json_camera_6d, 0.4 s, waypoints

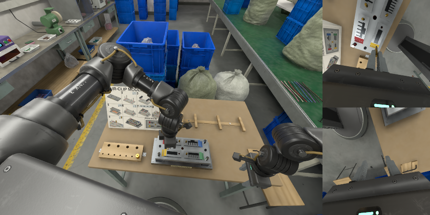R 358 297 557, 0 66 75, 20 -74 64, 52. L 34 181 635, 0 66 75, 5 75 -66, 7. Base. Camera 800, 0 -66 -76
{"right": {"position": [0.358, 0.297, 0.557], "rotation": [-0.979, -0.153, 0.135, 0.204, -0.739, 0.643], "gripper": 0.052}, "left": {"position": [0.034, 0.181, 0.635], "rotation": [0.999, -0.032, 0.035, 0.047, 0.752, -0.657], "gripper": 0.007}, "base": [0.000, 0.000, 0.000]}

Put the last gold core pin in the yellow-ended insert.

{"right": {"position": [0.357, 0.297, 0.557], "rotation": [-0.979, -0.153, 0.134, 0.203, -0.739, 0.642], "gripper": 0.052}, "left": {"position": [0.097, 0.201, 0.653], "rotation": [0.999, -0.034, 0.031, 0.046, 0.753, -0.656], "gripper": 0.000}, "base": [0.000, 0.000, 0.000]}
